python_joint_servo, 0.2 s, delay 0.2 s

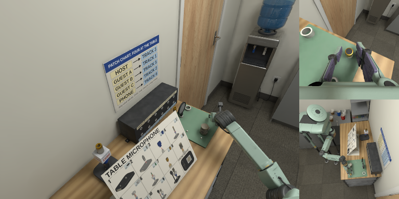R joints 104 82 -72 97 -127 71 40, 630 -577 49, 50 -56 -67, -75 -67 0, 40. Torso joints 603. Base. Camera 266 166 828, 62 -45 -64, -62 -78 -6
arm.servo_j([1.807, 1.426, -1.254, 1.700, -2.208, 1.239, 0.695])
arm.gripper.move(0.040)
torso.move(0.603)
base.move(0.000, 0.000, 0.000)

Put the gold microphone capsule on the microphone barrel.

arm.servo_j([1.806, 1.427, -1.254, 1.699, -2.208, 1.239, 0.694])
arm.gripper.move(0.015)
